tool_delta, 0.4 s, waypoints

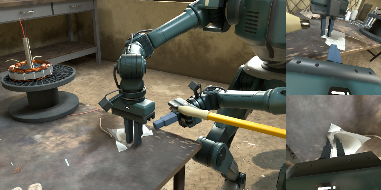R -34 420 697, -1 100 0, -81 -1 59, 18. L 35 415 773, -87 20 -45, -45 2 89, 0. Camera 432, -1 38 92, 100 2 0

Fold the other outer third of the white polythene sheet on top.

R496492502504500528500 L521505490500500500501
